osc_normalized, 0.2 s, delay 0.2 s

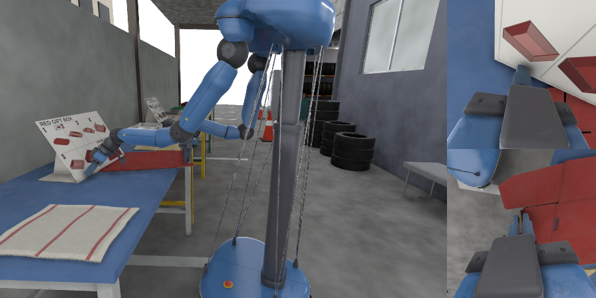R 427 -75 815, 4 3 -100, 76 65 5, 8. L 722 320 828, 55 33 -77, 51 -86 0, 0. Base. Camera -207 1075 1232, 33 -91 -26, -94 -35 3

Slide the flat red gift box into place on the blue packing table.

[0.000, 0.000, 0.000, 0.000, 0.000, 0.000, 0.88, 0.000, 0.000, 0.000, 0.000, 0.000, 0.000, 1.00, 0.000, 0.000, 0.000]
